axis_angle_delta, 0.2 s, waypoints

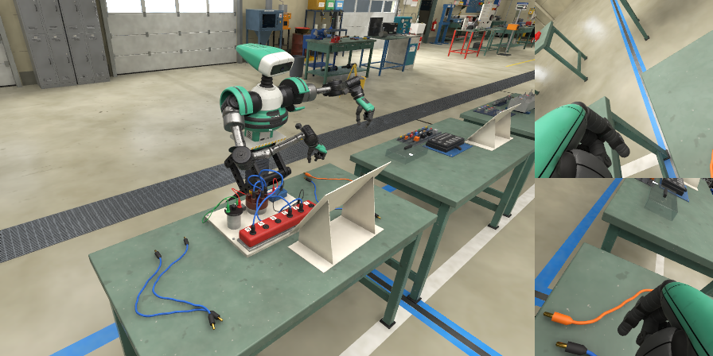R 358 59 156, -23 1 -97, 13 99 -2, 16, tips 15 25 124, 16 68 125, 6 44 74, -10 40 66, -21 39 60. L 445 326 325, 0 -1 -100, -99 -15 0, 16, tips 15 -25 124, 15 -68 125, 7 -44 74, -10 -40 66, -21 -39 59. Base. Camera 1407 -1172 917, -66 58 -48, 64 77 4

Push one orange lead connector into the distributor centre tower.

right position: -2.2 9.0 -8.0; rotation: 0.12 0.08 0.99 16.3; gripper: 1.5; thumb: 0.0 0.0 0.0; index: 0.0 0.0 0.0; middle: 0.0 0.0 0.0; ring: 0.0 0.0 0.0; little: 0.0 0.0 0.0
left position: 0.0 0.0 0.0; rotation: -0.96 -0.08 -0.28 0.1; gripper: 1.6; thumb: 0.0 0.0 0.0; index: 0.0 0.0 0.0; middle: 0.0 0.0 -0.1; ring: 0.0 0.0 0.0; little: 0.1 -0.1 -0.1
base: 0.0 0.0 0.0
